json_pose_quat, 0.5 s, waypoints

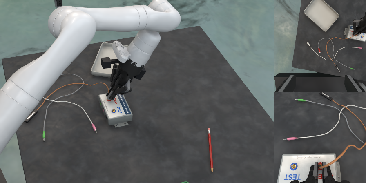R 554 -167 911, -49 11 -87, 21 98 0, 7. L 458 39 1180, 0 0 -100, 0 -100 0, 85. Camera 37 -1129 1903, 40 63 -67, 86 -51 4
{"right": {"position": [0.554, -0.167, 0.911], "rotation": [0.257, -0.104, -0.960, -0.028], "gripper": 0.007}, "left": {"position": [0.458, 0.039, 1.180], "rotation": [0.001, 1.000, 0.000, 0.000], "gripper": 0.085}}

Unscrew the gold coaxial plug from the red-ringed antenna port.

{"right": {"position": [0.552, -0.170, 0.909], "rotation": [0.251, -0.247, -0.934, -0.066], "gripper": 0.022}}
